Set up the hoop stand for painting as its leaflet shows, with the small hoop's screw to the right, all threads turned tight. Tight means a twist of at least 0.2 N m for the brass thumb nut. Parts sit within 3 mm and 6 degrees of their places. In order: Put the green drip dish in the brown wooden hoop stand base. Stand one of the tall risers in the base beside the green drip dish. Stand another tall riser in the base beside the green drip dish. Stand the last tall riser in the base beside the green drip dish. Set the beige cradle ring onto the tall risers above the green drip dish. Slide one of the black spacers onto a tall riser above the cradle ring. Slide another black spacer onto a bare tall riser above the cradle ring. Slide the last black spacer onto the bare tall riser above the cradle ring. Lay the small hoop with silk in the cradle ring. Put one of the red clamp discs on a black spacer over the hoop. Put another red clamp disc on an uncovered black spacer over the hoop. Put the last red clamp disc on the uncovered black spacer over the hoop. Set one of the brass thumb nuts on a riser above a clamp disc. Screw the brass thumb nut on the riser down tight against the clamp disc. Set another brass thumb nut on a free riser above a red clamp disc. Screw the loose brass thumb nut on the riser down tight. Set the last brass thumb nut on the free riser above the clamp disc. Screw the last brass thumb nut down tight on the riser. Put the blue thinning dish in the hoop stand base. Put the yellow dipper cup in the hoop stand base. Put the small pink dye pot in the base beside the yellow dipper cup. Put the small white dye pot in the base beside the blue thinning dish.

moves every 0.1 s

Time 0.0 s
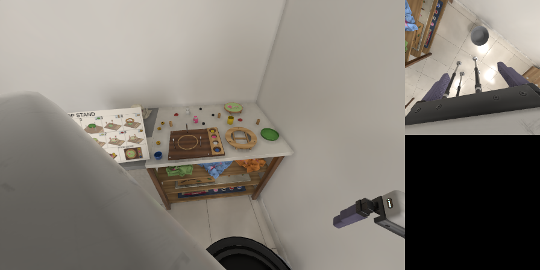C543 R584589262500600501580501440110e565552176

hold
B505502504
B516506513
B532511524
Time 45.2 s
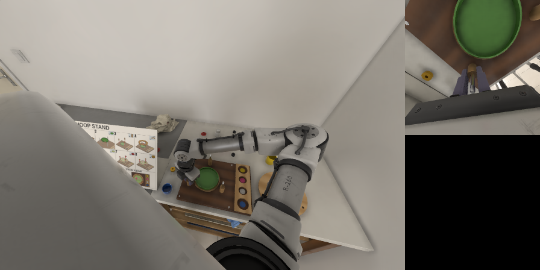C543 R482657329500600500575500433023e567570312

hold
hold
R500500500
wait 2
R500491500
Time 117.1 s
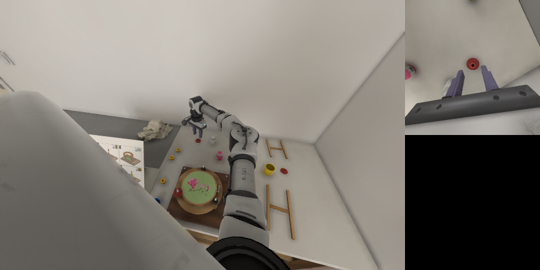C543 R489654407500600499424501565040e533586329

R500509501
hold
hold
hold
hold
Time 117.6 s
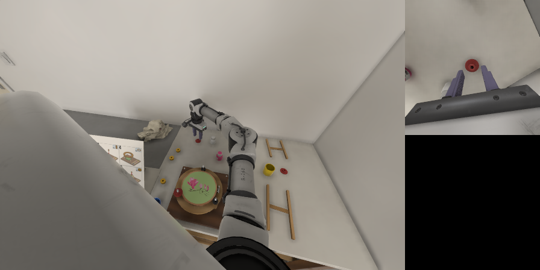C543 R489658408500600500425500566040e533587329

R500505500
R501510500
R501514500
R501514500
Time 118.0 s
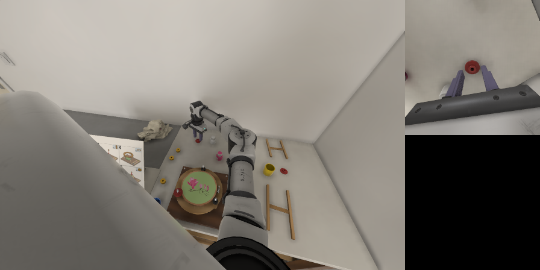C543 R490661408500600500425500566040e533589329

R501512500
R500508500
R500504500
hold
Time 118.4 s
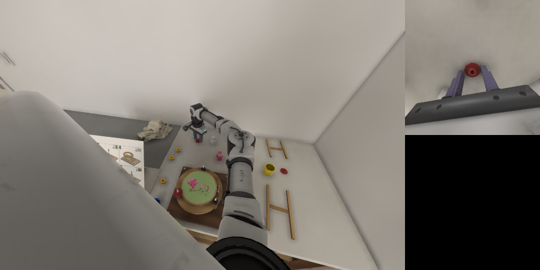C543 R490665408500600500425500566040e533591329

hold
hold
hold
R500500501500501500460
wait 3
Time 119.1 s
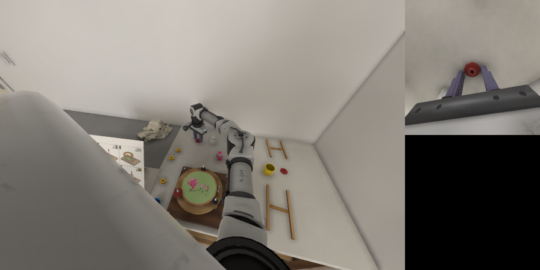C543 R490665408500600500425500567033e532591329

hold
hold
hold
hold
R500496499
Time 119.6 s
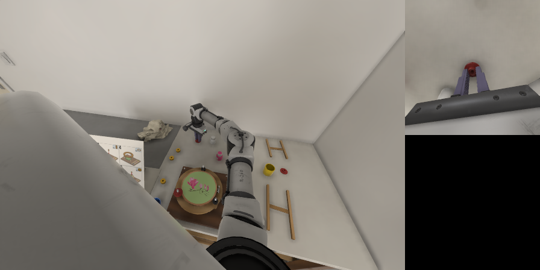C543 R490665408500600500425500567017e532591329

R500488499
R500480497
R501474492500501500500
R503471482e524479494
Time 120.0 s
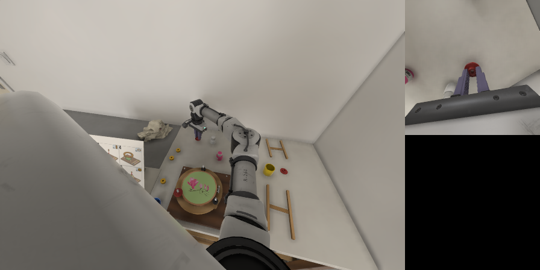C543 R490658407500600500426500567017e535588329

R504469472500502500500
R505472462499503500500
R505475455499503500500
R506479451499502500500
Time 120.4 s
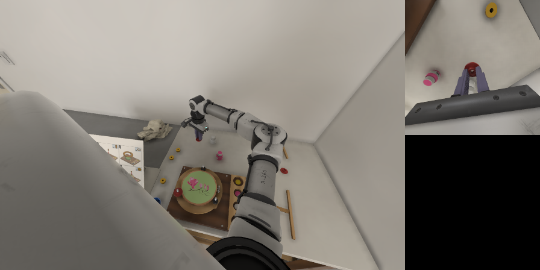C543 R492644390500600501428500570017e550579323

R506481449499502500500e536482478
R506483448499503500500e534484477
R506483448499503500500e531486477
R506484448499503500500e529487476
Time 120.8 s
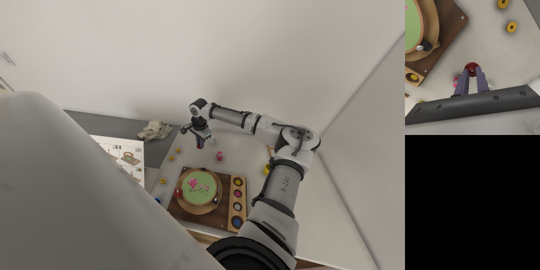C543 R495638370500600501431500572017e564573314

R506485448499503500500e527487475
R506487448499503500500e525489475
R506489449499502500500e524491475
R505496455499502500500e519494479
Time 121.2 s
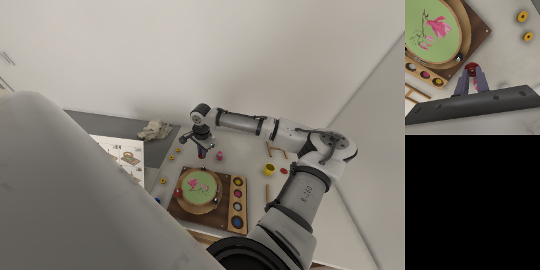C543 R498633349500600501433500574017e575568304

R504504465499502500500
R503511478
R501514490
R500511498
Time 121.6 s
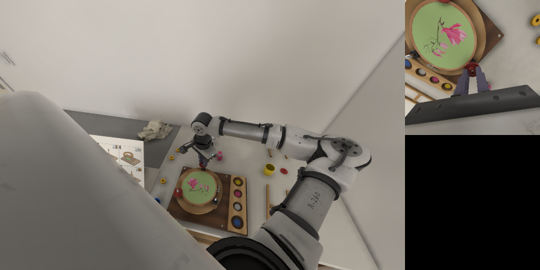C543 R499637341501600500434501576017e579569300

hold
R500501501
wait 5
R500501500
R501502500
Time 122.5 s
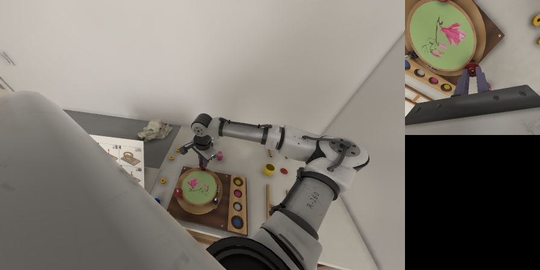C543 R499638342500600500434500575017e579570300

R501503500
R501504500
R500505500
R500505500
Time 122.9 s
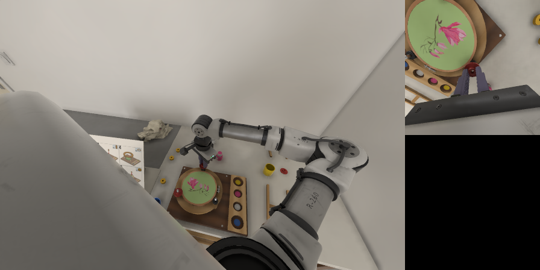C543 R499639342500600500434500575017e579571300

R500505500
R500505500
R500504500
hold
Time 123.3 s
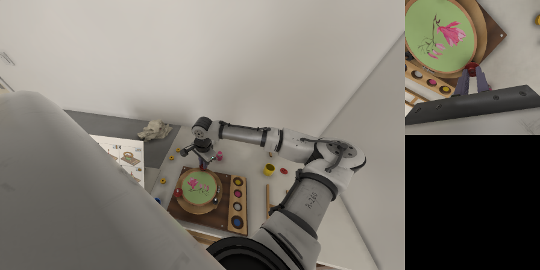C543 R499641342500600500434500575017e579572300

hold
hold
R500506500
R500511500
R500512500e500504501
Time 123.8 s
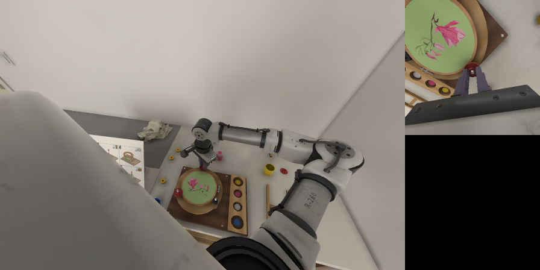C543 R499643342500600500434500576017e579573300

R500509500500500500516e501502500
hold
hold
hold
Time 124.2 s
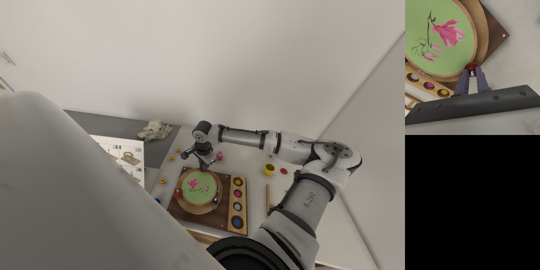C543 R499645342500600500434500576017e579574301

hold
hold
R500500500
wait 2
R500491500
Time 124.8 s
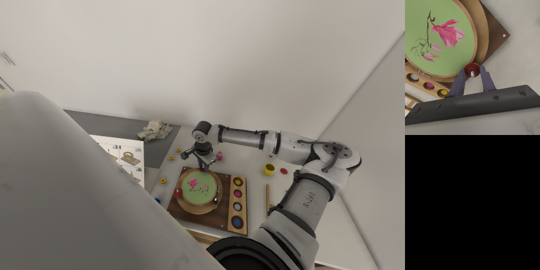C543 R499646342500600500434500576033e579574301

R501483500500500500507
R506477500
R515478501500501500500e508487487
R532484502500502500500e516489476
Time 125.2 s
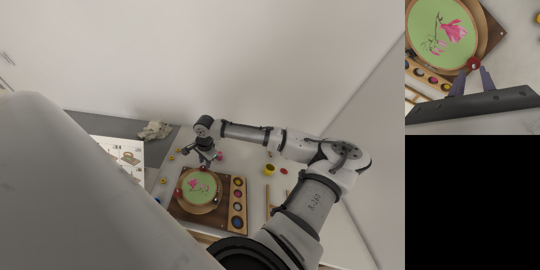C543 R502638342500600500435500576035e580570298

R546491503e524497466
R555498504500502500500e525502462
R557502504500502500500e522503462
R557505504500502500500e518504465
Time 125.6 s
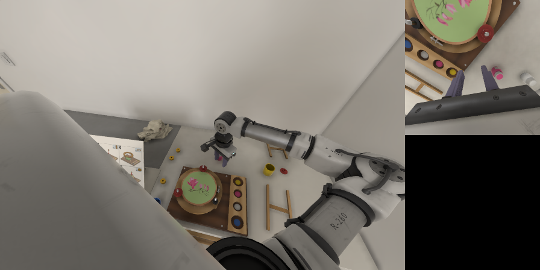C543 R522636344500600500437500578040e590570284

R557505504500502500500e516504466
R557505504e514505468
R557505504500502500500e511504471
R556505504
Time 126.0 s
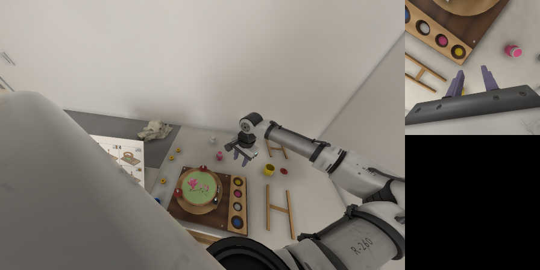C543 R545638346500600500439500579040e596572271

R556506503500502500500
R557505503500502499500
R557505504500502499500e504503485
R557505504500502499500e503502488
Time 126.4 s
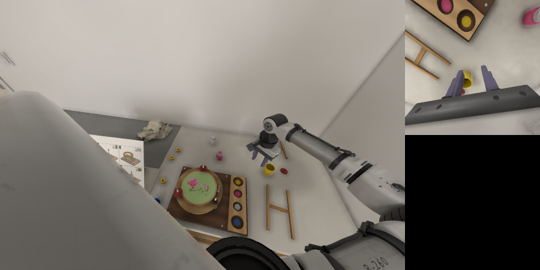C543 R568640348500600500441500581040e598574262

R556505504500502500500e502503492
R556507504500502500500e502506492
R556510504e501507498
R554514504500502499500
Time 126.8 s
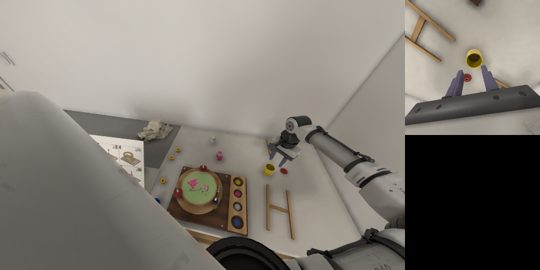C543 R591643350499600500443500582040e599576260

R550519504
R539525503500502500500
R527529502
R514525501
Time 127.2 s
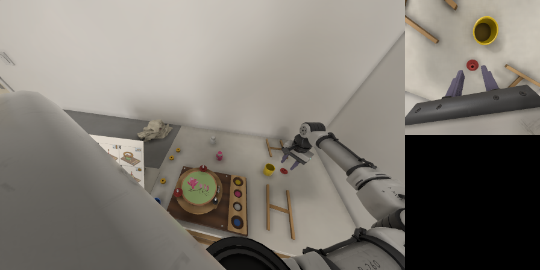C543 R607653351499600500445500583040e599583262

R505518501501500499500e500506502
R500510500
hold
hold
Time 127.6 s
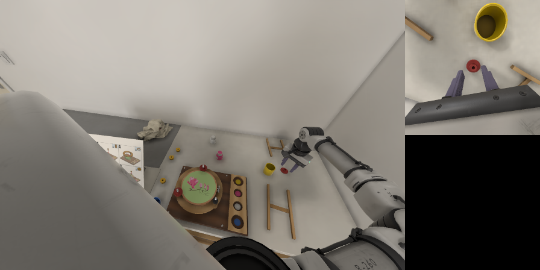C543 R608657351500600500445500583040e599584262

hold
hold
R501505501
R501510502
R501514502e499505506
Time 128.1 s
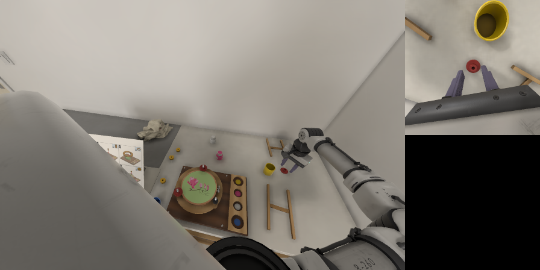C543 R609658352500600500445500583040e599585262

R500514502e499505506
R500511501e499503502
R500509500
hold
